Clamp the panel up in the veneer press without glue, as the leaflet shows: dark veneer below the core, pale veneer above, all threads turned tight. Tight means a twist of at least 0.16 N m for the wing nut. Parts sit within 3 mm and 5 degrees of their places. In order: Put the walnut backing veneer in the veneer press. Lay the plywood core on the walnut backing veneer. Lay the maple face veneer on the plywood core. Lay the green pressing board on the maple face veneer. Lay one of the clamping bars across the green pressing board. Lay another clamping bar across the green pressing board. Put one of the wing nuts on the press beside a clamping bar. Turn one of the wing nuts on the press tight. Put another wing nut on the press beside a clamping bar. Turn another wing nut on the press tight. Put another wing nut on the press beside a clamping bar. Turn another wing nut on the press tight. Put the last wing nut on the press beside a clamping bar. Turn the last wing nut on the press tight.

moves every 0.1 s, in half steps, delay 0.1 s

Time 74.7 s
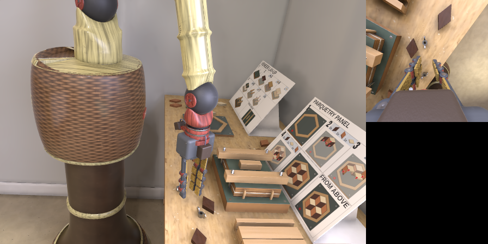C526 R518625400500600500419500442032e487460430

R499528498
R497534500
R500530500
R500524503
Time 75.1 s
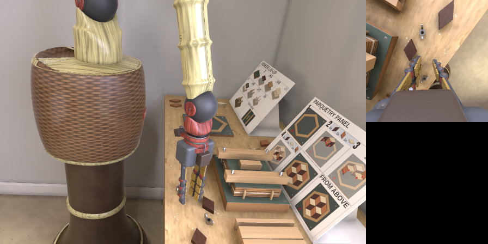C526 R518631400500600500418500443032e489465429

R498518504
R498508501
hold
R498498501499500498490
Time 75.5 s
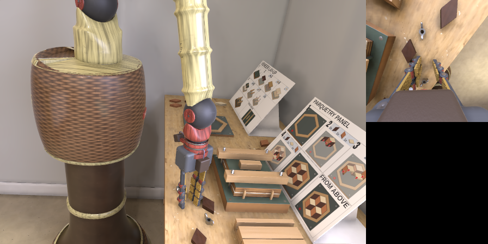C526 R518635400500600500418500442032e490468427

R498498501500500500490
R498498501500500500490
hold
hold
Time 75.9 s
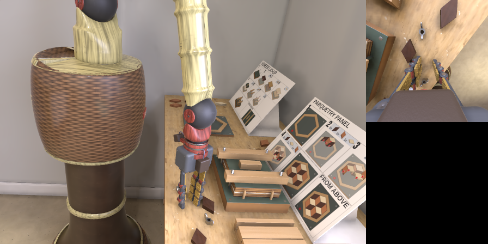C526 R518635400500600500418500443032e490468427

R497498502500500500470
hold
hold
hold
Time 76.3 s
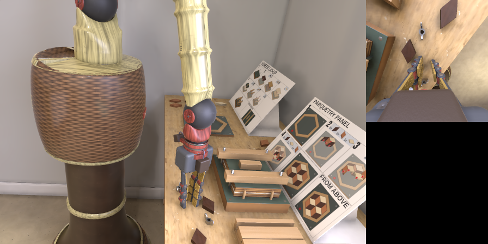C526 R518635400500600500418500443022e490468427

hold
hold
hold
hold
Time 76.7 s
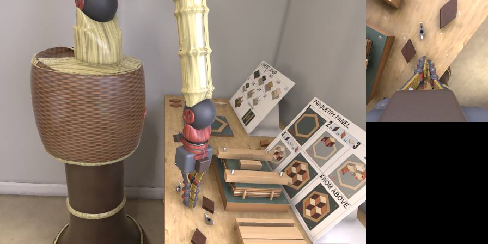C526 R518635400500600500418500443000e490469427

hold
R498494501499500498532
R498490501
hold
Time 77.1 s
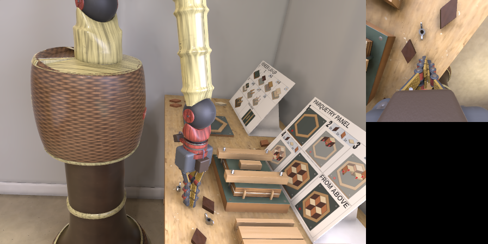C526 R518635400500600500418500443000e490468427

R498492501
R500482503
R500470503
R498466501
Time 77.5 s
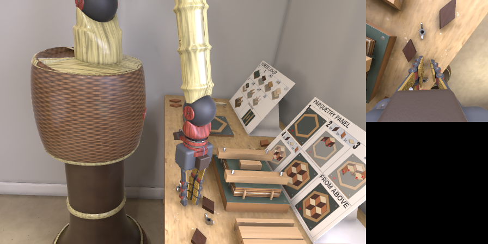C526 R518633400500600500418500443023e489467428

R497468502
R497474502
R498480501
R498486501
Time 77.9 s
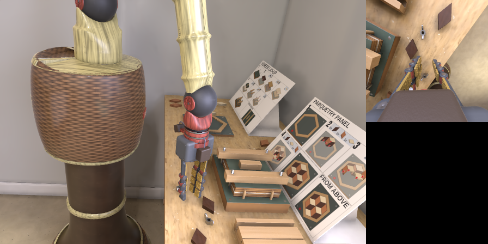C526 R518627400501600500418500443032e487462430

R498488501
hold
hold
hold
R511496487500520500500
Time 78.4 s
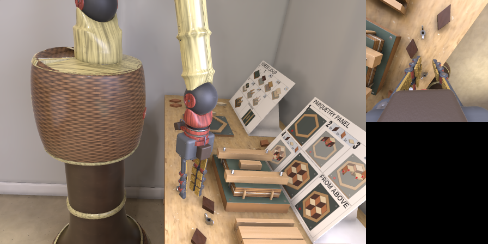C526 R518626400500600500418500443032e487460430

R523496474500540500500
R530494466500550500500
R530494466500552500500
R530494463500554500500
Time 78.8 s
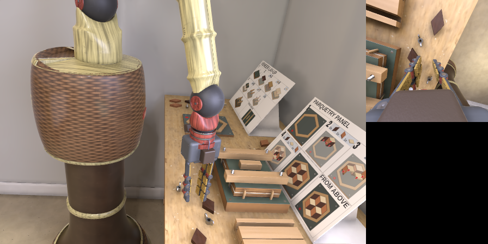C526 R522626395500600500407500463032e489462428

R527494466500552500500
R525494470499546498500
R521492475499540498500
R514496482499530498500
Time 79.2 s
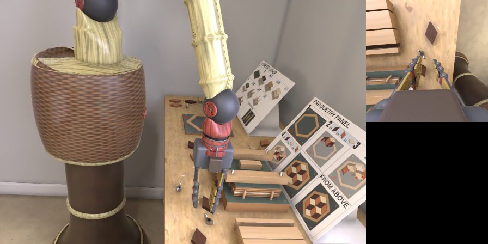C526 R528625388500600500400500500032e491465426

R511496487499520498500
R507496493500512500500
R502494496500508500500
R500496500
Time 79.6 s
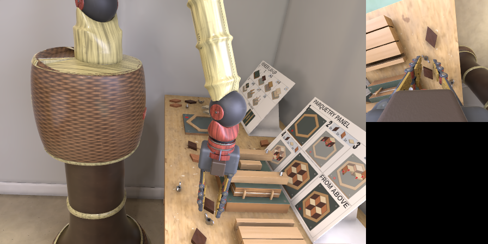C526 R531625384500600500401500517032e492466424

hold
hold
hold
R497500502500490500500
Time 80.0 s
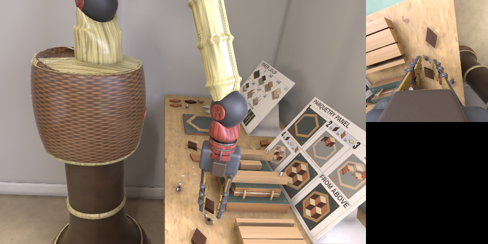C526 R532625384500600500402500519032e492466424

R498504501500478500500
R498508501500468500500
R500510500499464498500
R498510501499464498500
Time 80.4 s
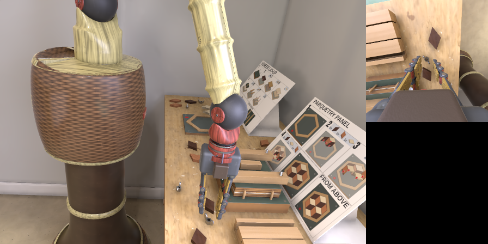C526 R532627384500600500400500501032e492468424

R498510501500470500500
R498518501500480500500
R498526501500488500500
R497526502
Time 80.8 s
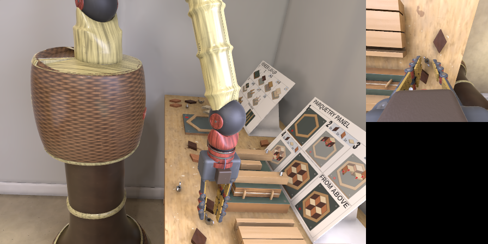C526 R532631384500600500402500482032e493470423

R497520502
R498508501
hold
hold
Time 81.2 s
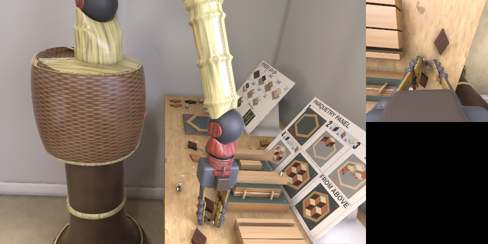C526 R532635384500600500402500481032e494474421

R497496502500500500468
hold
hold
hold
hold
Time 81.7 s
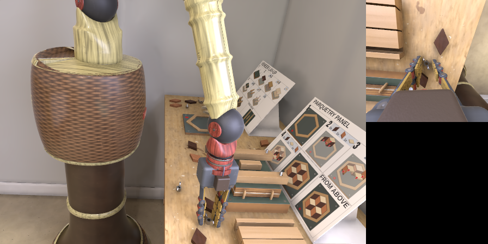C526 R531635384500600500402500481027e494474421

hold
hold
hold
hold
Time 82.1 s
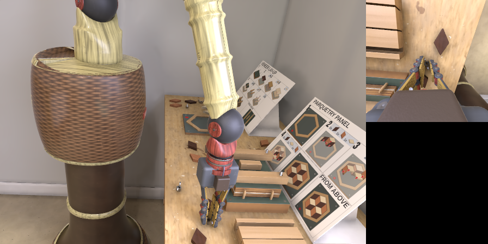C526 R531635384500600500402500481014e494474421

hold
hold
hold
R500466503
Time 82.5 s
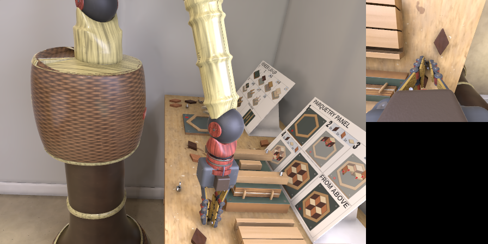C526 R531635384500600500402500481013e494474421

R500436503
R502414503499498498500
R504414512500496500500
R522418531501490502500
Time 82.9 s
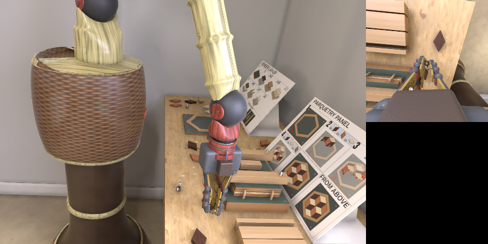C526 R532622384501600499402501480013e492466424

R539428551501482502500
R553440563501478502500
R553452567501478502500
R549462561500480500500
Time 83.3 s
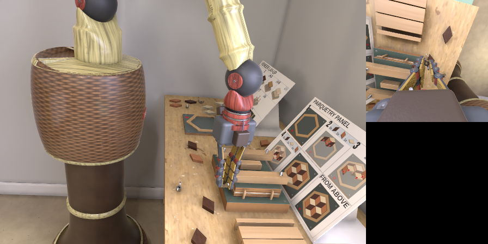C526 R541608395500600500405500468013e492455434

R541468554502480499500
R533476545502484499500
R527484537502488499500
R519498526502492499500
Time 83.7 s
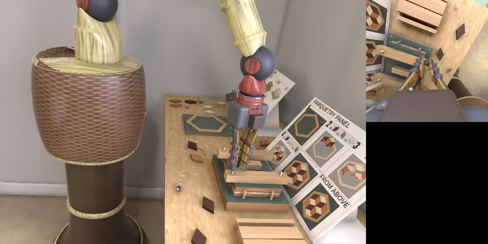C526 R549603405500600500410500456013e495451441

R511506515500494500500
R502508506
R500504503
hold
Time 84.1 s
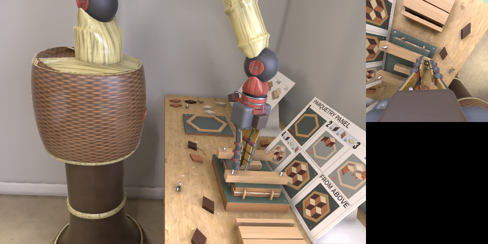C526 R551605408500600500412499453013e497452443

hold
hold
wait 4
R494500509
R491502514503500500500
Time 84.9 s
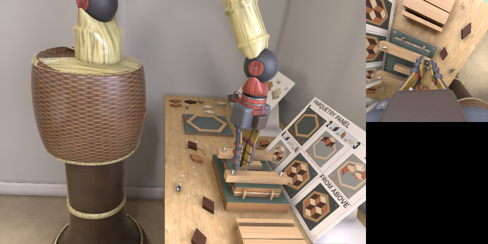C526 R551605408500600500412500453013e497452443

R487502517
R489502515
R491504511
R494504509501500502500
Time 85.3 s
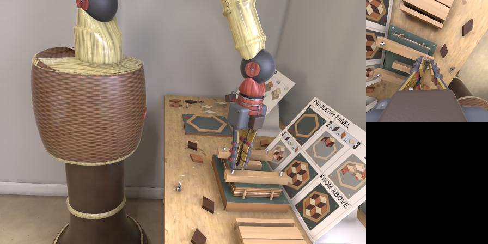C526 R550606410499600501412500453013e497452443

R496504505
R497502502
R498502501
R497502502
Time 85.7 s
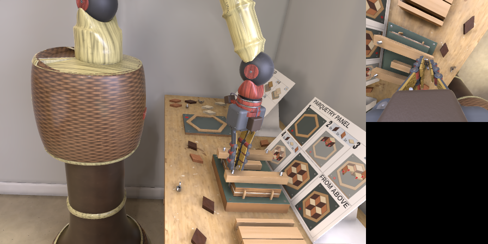C526 R549608411499600502412500453013e497453443

R497502502
R497504502
R498508501
R498508501499508498500
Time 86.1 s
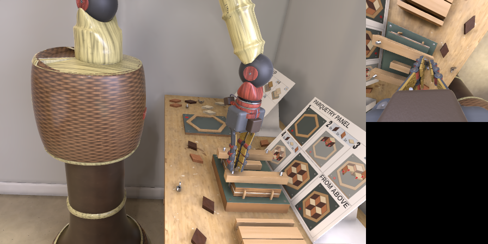C526 R549609411499600502412500453013e498454443

R497504502499544498500
R498502501500584500500
R498502501502606499500
R497502502500610497500
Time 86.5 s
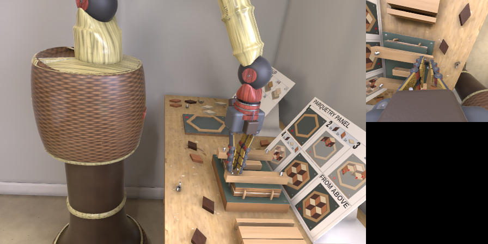C526 R549610411499600502402499482013e498455442

R497502502500610497500
R497502502500604497500
R498502501500568500500
Re498510501
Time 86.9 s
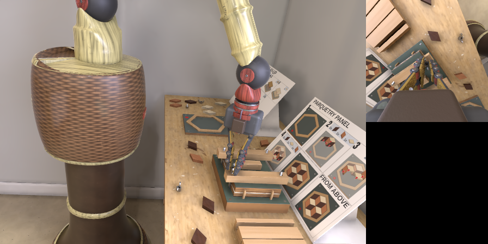C526 R549610411501600501417500556013e498454442

hold
hold
R498502501499502498510
hold
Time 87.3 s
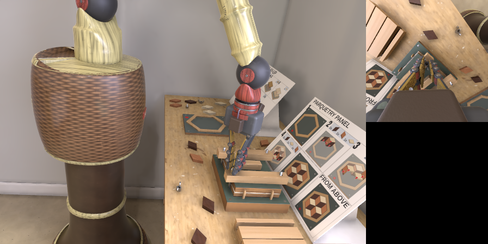C526 R549610411500600502424499565013e498455443

hold
hold
hold
R497494502
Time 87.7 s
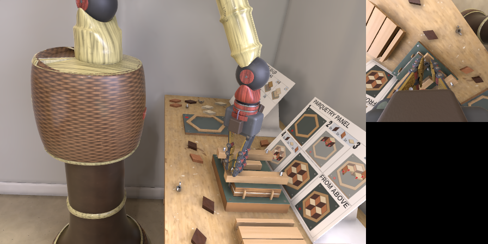C526 R549611411501600501424500566022e498455443

R495490504
R497470502498500501500
R495452504497500502477
R474462509
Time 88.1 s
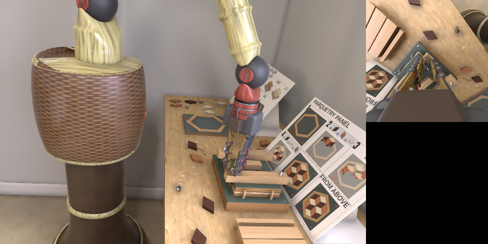C526 R548609411500600501425500566023e497453443

R451490518
R458510518
R484514512
R505516511
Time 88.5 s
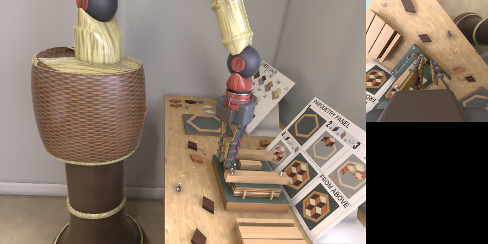C526 R542605414500600500424500566014e493449445

R521510515
R538502532
R548496542
R550496518
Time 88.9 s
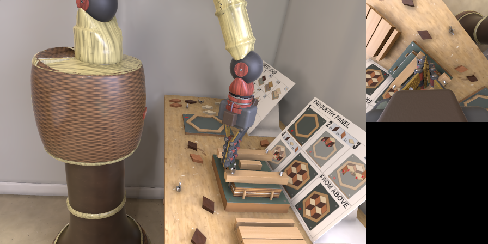C526 R546608417500600500425500566000e496451447

R545496480
R530496449
R512496435
R482498437
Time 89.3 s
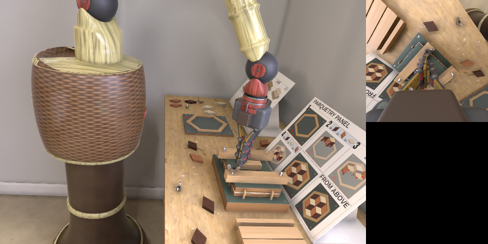C526 R556608415499600500425500566000e501455446

R460496448
R442496470
R435496492
R438496517
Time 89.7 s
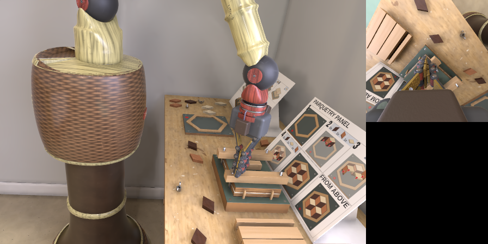C526 R549608404500600500425500566000e497454440

R452498537
R490498554
R525498566
R551498564
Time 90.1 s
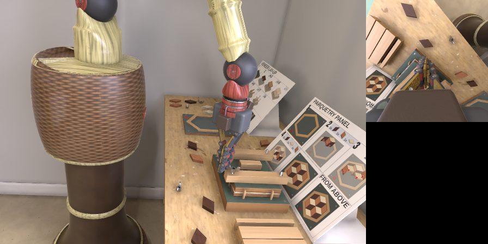C526 R541608410500600500425500566000e493451443

R560498556
R553498519
R544496478
R527496449
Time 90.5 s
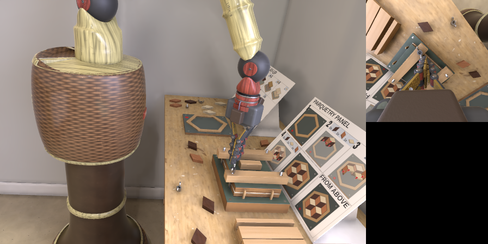C526 R552609420499600499424500566000e500453448

R512496435
R484496437
R461496449
R442496470
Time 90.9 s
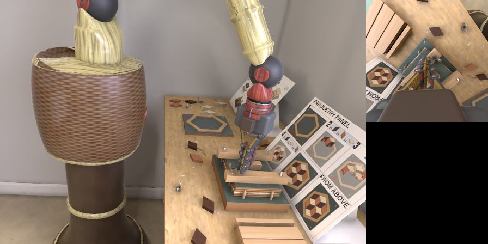C526 R555609408499600500425499566000e500456442

R434496491
R438498517
R454498535
R490498554
